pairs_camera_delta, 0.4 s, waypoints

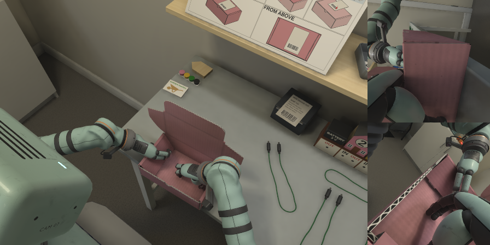R 20 180 887, 4 49 87, -84 -46 30, 61, tips 13 2 104, 17 75 105, 4 77 105. L -76 87 925, 45 1 89, -80 -43 41, 35, tips 13 -17 104, 18 -65 105, 4 -65 105. Base. Camera 1653, 0 -55 -83

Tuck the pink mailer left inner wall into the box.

R: position x=+0 y=+4 z=+6 rotation rx=-0.2 ry=+0.2 rz=-0.2 grip=+1 thumb thumb_x=+0 thumb_y=+0 thumb_z=+0 index index_x=+0 index_y=+2 index_z=+0 middle middle_x=+0 middle_y=-1 middle_z=+0 | L: position x=-4 y=-3 z=+8 rotation rx=+3.9 ry=-10.5 rz=-7.4 grip=-27 thumb thumb_x=+0 thumb_y=-12 thumb_z=-2 index index_x=+0 index_y=+11 index_z=-1 middle middle_x=+0 middle_y=+7 middle_z=+0 | base forward=+0 left=+0 turn_left=+0.0
